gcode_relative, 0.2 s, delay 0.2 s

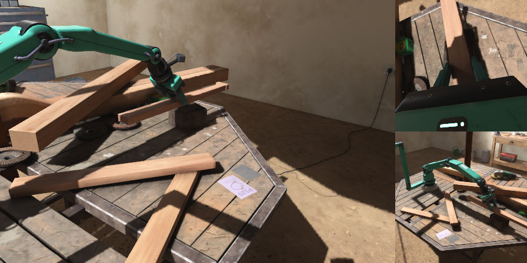R 776 -60 118, 61 -5 -79, -11 -99 -3, 47. Camera -50 -668 469, 77 48 -42, 55 -83 5

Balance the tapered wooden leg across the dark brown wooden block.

G91 G1 X3.6 Y-0.3 Z-9.1 A0.0 B0.0 C0.0 S37.5
